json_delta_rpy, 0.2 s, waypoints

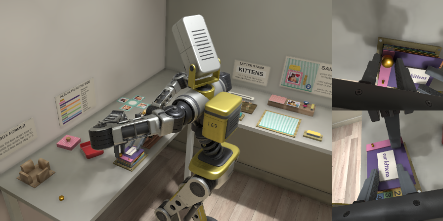R 307 170 59, -7 82 -57, 100 9 0, 34. L 326 258 61, 0 0 -100, 3 -100 0, 29. Base. Camera -529 1112 1007, 49 -71 -50, -81 -58 3

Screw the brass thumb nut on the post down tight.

{"right": {"position": {"x": 0.0, "y": 0.1, "z": -0.1}, "grip": 0.27}, "left": {"rotation": {"roll": 0.0, "pitch": 0.0, "yaw": 27.5}}}
